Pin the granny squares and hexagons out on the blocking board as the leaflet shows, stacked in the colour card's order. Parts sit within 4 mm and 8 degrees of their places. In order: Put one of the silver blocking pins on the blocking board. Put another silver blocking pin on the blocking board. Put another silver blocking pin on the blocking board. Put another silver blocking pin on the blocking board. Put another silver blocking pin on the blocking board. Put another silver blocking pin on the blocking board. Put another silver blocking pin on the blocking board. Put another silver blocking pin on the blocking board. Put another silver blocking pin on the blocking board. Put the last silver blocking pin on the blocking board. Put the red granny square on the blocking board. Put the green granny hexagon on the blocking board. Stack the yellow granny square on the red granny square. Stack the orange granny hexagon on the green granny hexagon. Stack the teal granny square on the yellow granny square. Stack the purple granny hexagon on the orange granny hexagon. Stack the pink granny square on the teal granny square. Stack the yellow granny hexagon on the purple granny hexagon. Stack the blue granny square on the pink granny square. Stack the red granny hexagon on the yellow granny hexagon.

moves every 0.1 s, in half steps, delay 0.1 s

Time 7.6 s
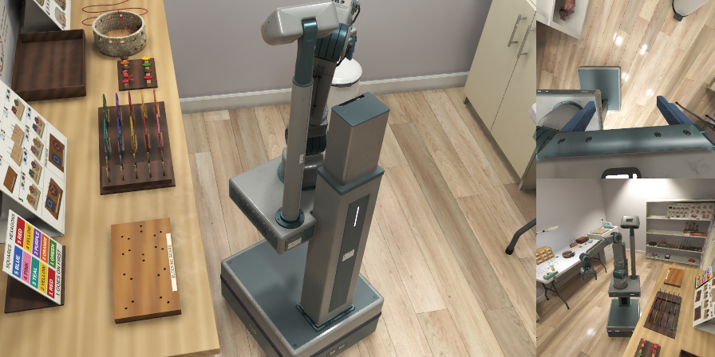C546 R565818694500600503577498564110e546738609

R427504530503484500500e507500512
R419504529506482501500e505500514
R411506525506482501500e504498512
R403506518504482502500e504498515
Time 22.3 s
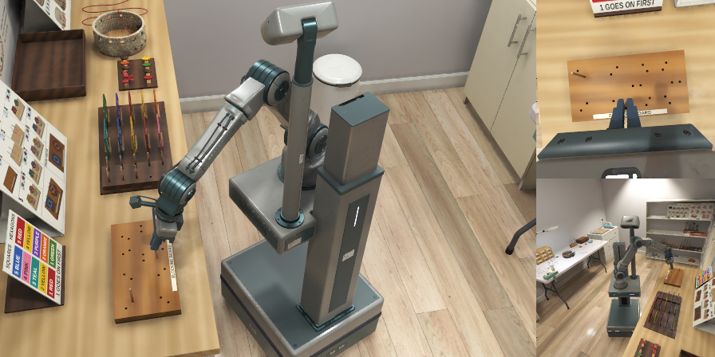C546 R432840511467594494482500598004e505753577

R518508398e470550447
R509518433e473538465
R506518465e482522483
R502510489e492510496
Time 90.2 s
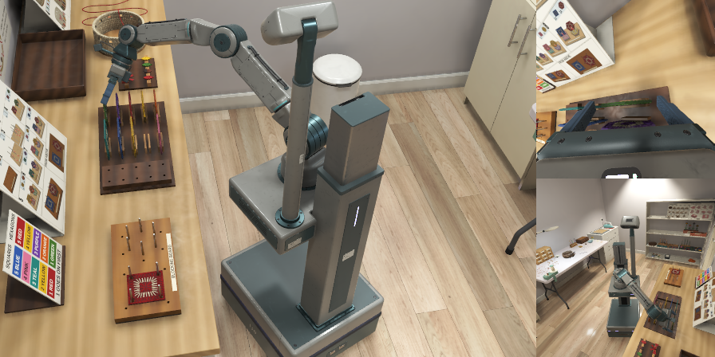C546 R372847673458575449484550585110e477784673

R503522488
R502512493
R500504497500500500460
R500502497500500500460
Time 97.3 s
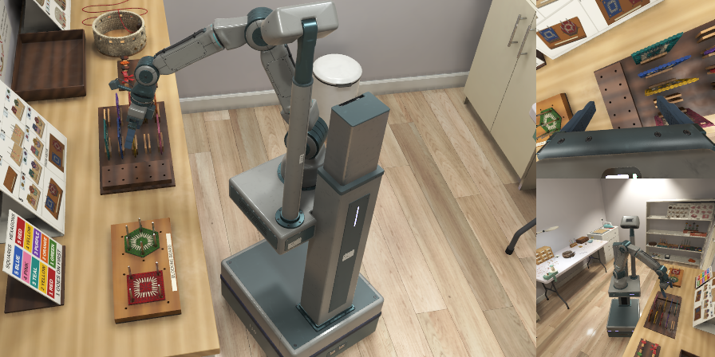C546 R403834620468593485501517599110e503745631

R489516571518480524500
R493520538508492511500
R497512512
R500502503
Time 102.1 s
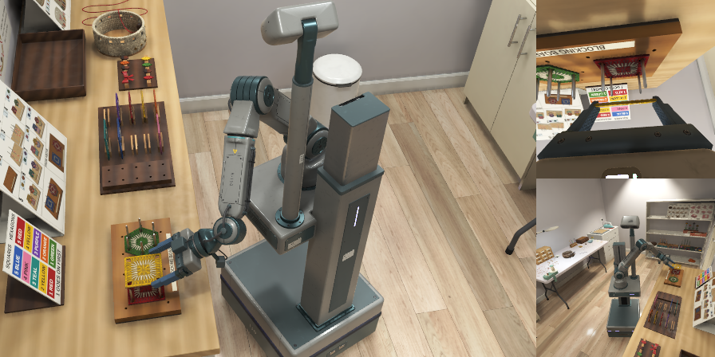C546 R433842496415550484518499402095e496759575

hold
hold
hold
R500504500
R497510500498498501500
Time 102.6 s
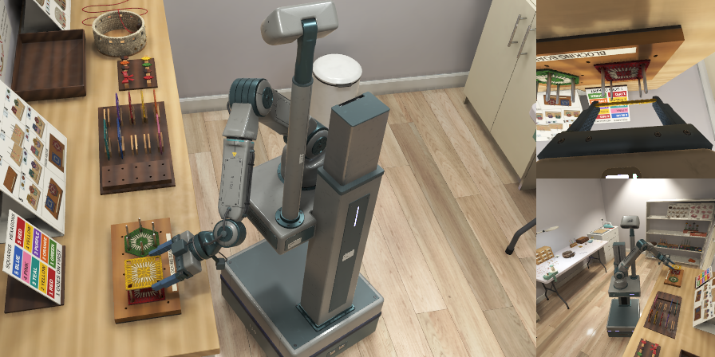C546 R433843496415550485518500402095e495760574

R497520500
R498530501498500501500
R501540502
R501544502
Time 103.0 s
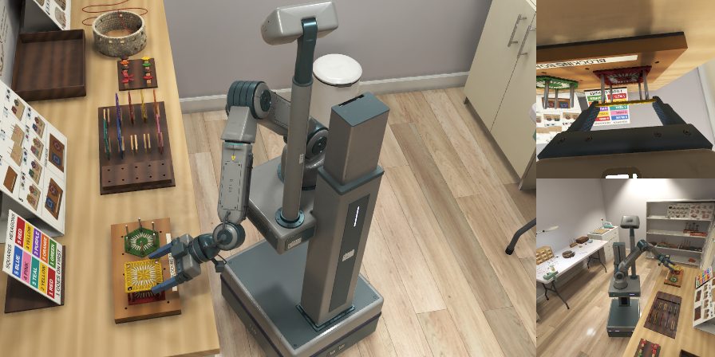C546 R432847496414549483518499402095e494762573

R500540500
R500532500
R500518500
R500508500
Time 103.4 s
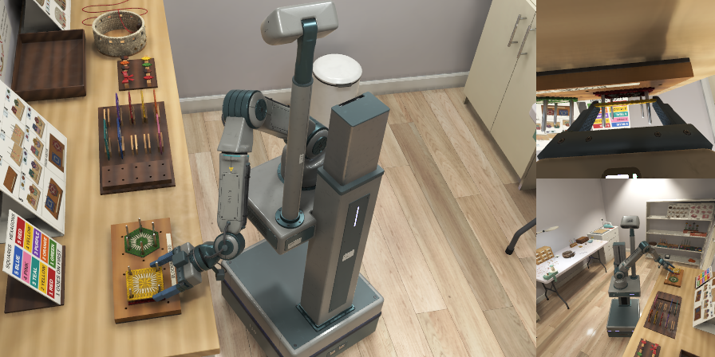C546 R432856496414549484518499402095e491766569

hold
hold
R501500502499500498515
hold
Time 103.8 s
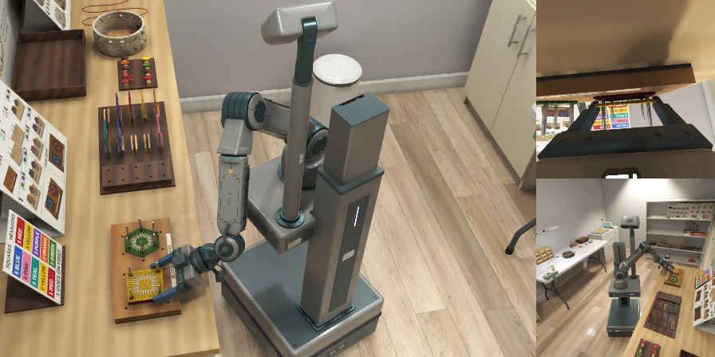C546 R432857496414549484518499402095e491767569

R500500500
hold
R500494500
R501472502
R500446507497504500500
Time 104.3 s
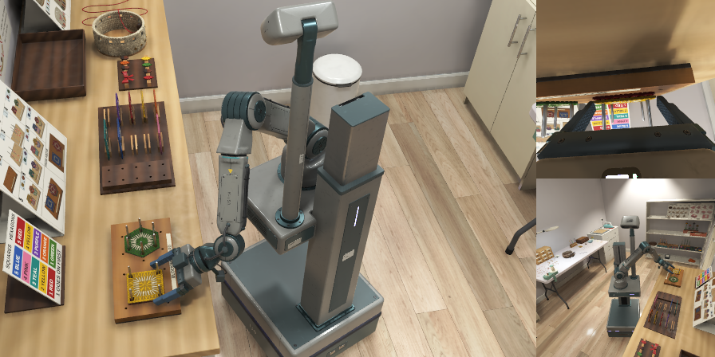C546 R432857496414549483518499402110e491767569

R497420530486516495500
R494410558475526487500
R490428593464538482500
R488460620457546480500
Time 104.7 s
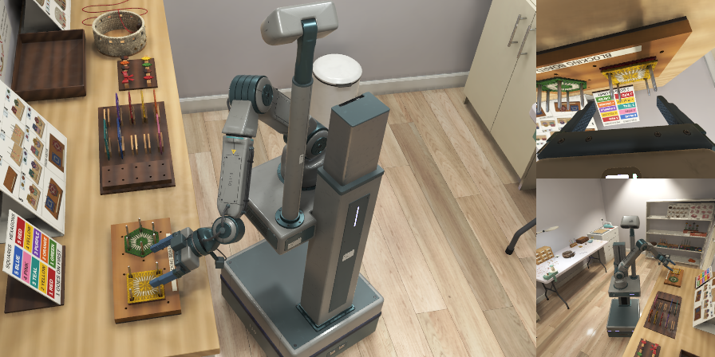C546 R432841503415552487508488401110e496757578

R487482628455548477500
R486492634455550477500
R487494635455550477500
R488496632455550477500
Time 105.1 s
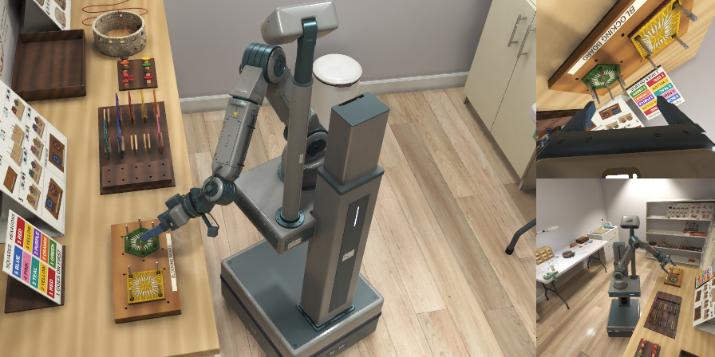C546 R429835530422562497470458414110e504746596

R488496632456550478500
R486496631456548478500
R488494630456548478500
R489494628456548478500
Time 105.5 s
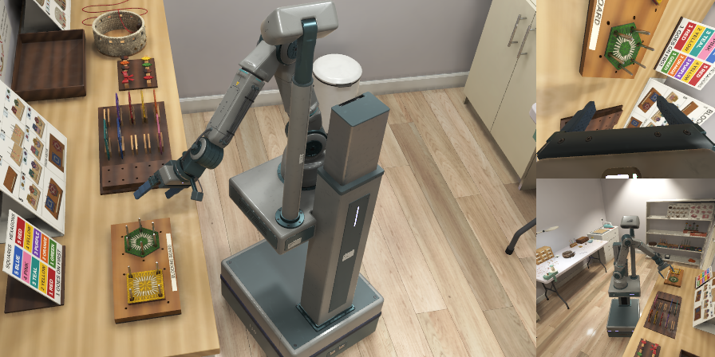C546 R426834559433574500436442450110e516740609

R489496621459544479500
R489496614460542480500
R489496608461542479500
R489496608463542481500
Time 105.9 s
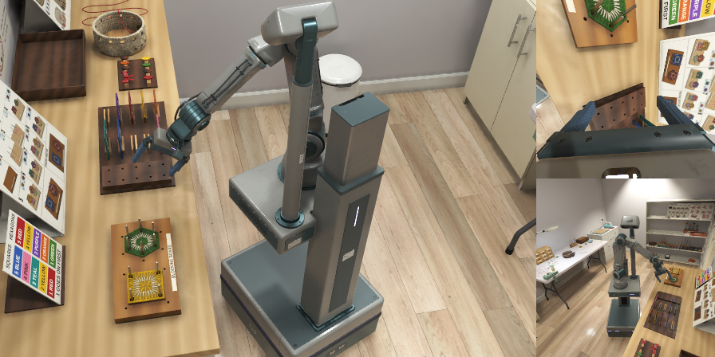C546 R423833585444583495417444494110e525738616

R489496611460542480500
R489496618457544480500
R487494622456546478500
R487494622456546478500
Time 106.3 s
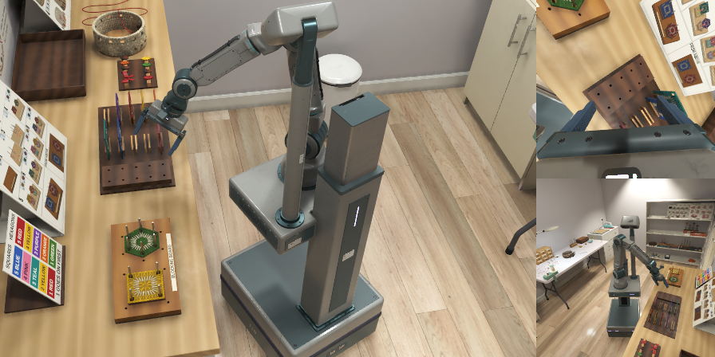C546 R421832610454588486415462536110e524738621

R486494624457546480500
R487496625457546480500
R487496625457546480500
R487496625456546478500
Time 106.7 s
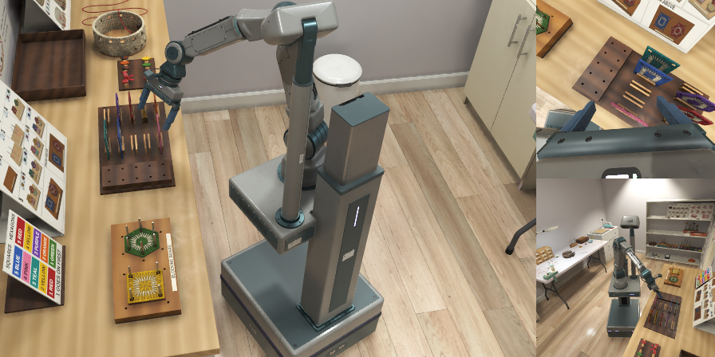C546 R418831638461587471431493572110e516740631

R487494625456546478500e449534569
R487494625457546480500
R487506618460544480500
R488532610464540482500
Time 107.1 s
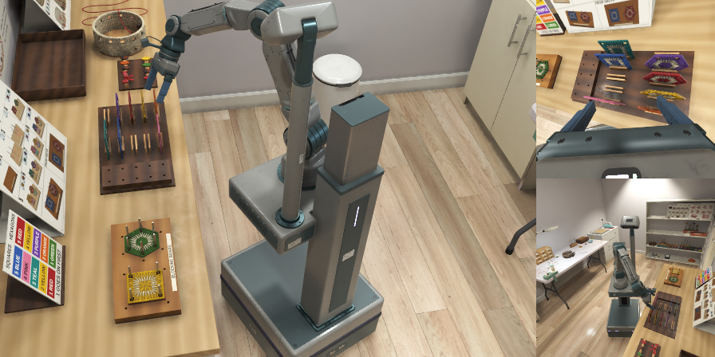C546 R415830665462581456461529587110e505748647

R491552584473530488500
R495556544485516494500
R498542514494506499500
R498522501
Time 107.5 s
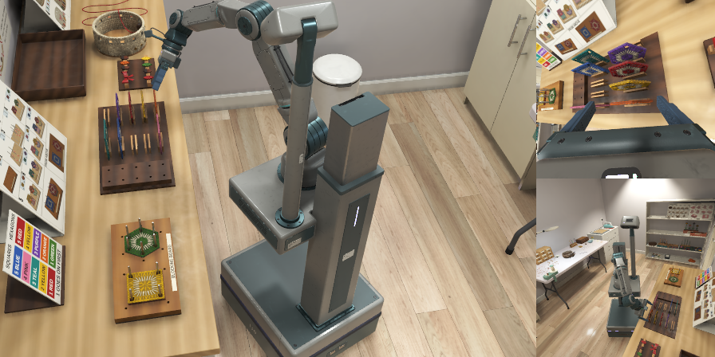C546 R413839683459575448484550585110e497758661

hold
hold
hold
hold
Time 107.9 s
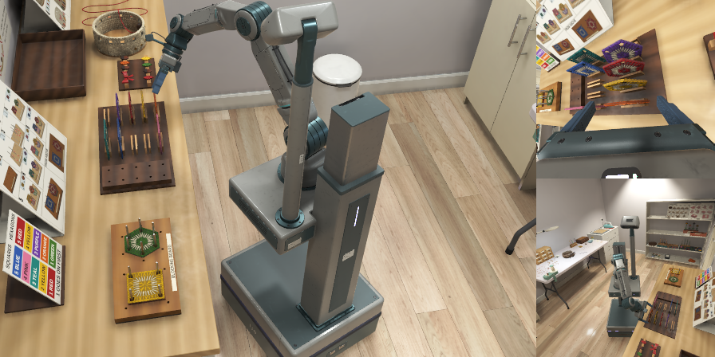C546 R413842684458575448484550585110e497759662

R502510496
R502522489501500502500
R502532483
R503536480
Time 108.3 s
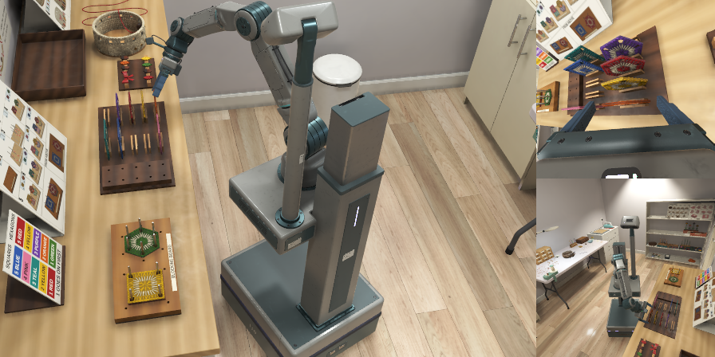C546 R413845682458575449484550585110e496759662

R504530482
R503520488
R502512493
R500506497500500500460
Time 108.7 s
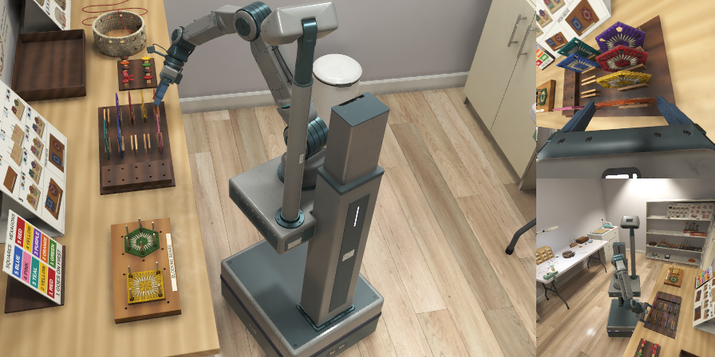C546 R414851679458575449484550585110e496759662

R499502498500500500460
R500500500500500500460
R500500500500500500490
R500496500500500500490
R500474500500500500490
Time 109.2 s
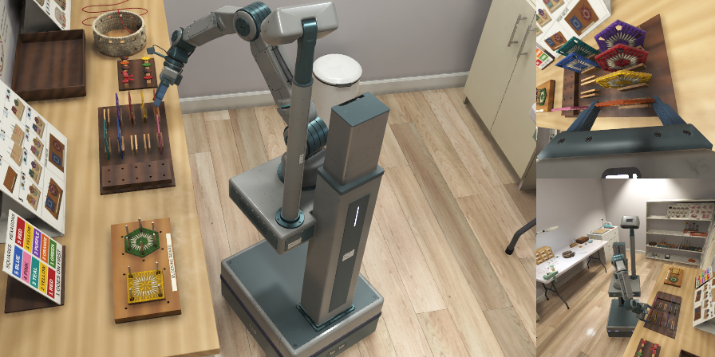C546 R413851679458575448484550585095e496759663

R500446500
R501412494
R501388484498502494500
R502388456493510480500
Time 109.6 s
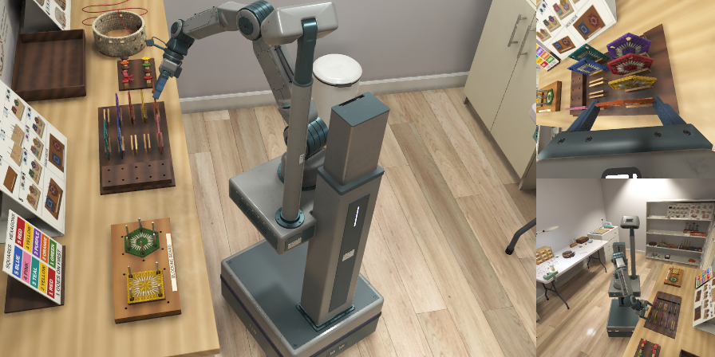C546 R413840678458575449484550585095e499755659

R502408426489516468500
R501446396485520461500
R504480379483522455500
R505504371483524455500
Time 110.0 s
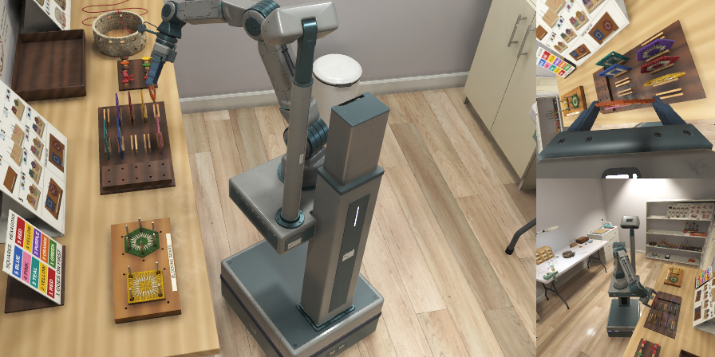C546 R414821663468579447504557582095e503749647

R504516369483524455500e487492452
R505520368483524455500
R505522368485524454500
R504522369483524455500
